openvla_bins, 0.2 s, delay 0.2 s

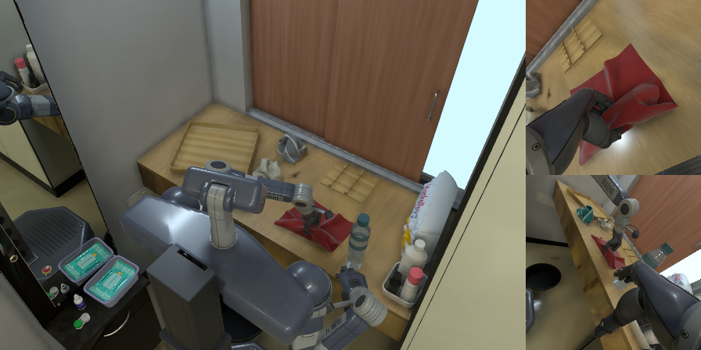R 249 367 1455, -1 54 84, -12 -84 53, 96, tips 15 -12 123, 21 106 124, 4 106 125, -13 107 122, -28 104 102. L 174 210 1768, -18 84 52, -58 34 -74, 24, tips 15 -30 123, 21 -69 125, 4 -69 125, -13 -66 121, -28 -68 109. Base. Camera 2235, -1 -70 -72

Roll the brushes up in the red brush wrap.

128 128 128 128 128 128 255 128 128 128 128 128 128 128 128 128 128 128 128 128 128 128 128 127 127 113 120 136 58 128 129 129 128 128 128 128 128 128 128 128 128 128 128 128 128 128 128
